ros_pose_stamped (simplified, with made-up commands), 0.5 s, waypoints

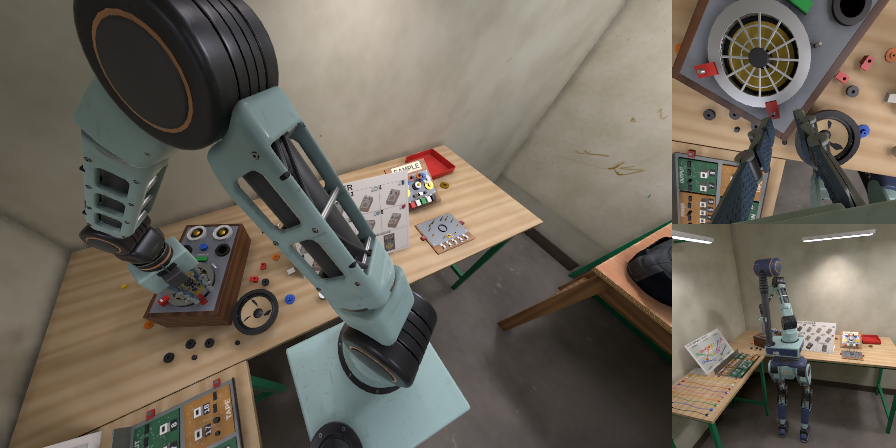R 339 343 972, 1 0 -100, 44 -90 0, 29. Base. Head -24 52. Camera -12 105 1549, 56 -25 -79, -41 -91 0
pose: {position: {x: 0.3391, y: 0.3426, z: 0.9724}, orientation: {x: 0.974, y: 0.225, z: 0.003, w: 0.001}}
gripper: {position: 0.0285}
base: {forward: 0.0000, left: 0.0000, turn_left: 0.000}
head: {pan: -0.420, tilt: 0.909}

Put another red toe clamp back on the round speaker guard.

pose: {position: {x: 0.3871, y: 0.2487, z: 0.9760}, orientation: {x: 0.921, y: 0.389, z: -0.001, w: 0.000}}
head: {pan: -0.419, tilt: 0.908}
